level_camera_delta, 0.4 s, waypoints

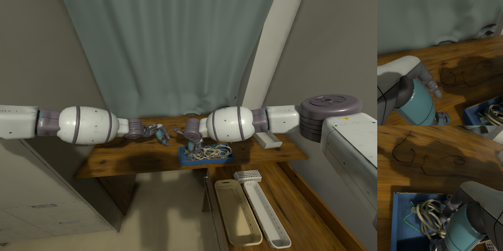R 30 605 532, -13 97 -23, 47 26 84, 23, tips 21 28 153, 22 88 155, 9 54 93. L -137 548 604, 50 87 1, 1 0 -100, 18, tips 21 -31 153, 22 -86 155, 8 -54 93. Base. Head 0 36. Camera 751, 0 58 81, 100 0 0

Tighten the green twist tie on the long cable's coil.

R500500500500500500492t500506500i500495500m500499501 L500500500500500500501t501500501i500500500m500500500 B500500500
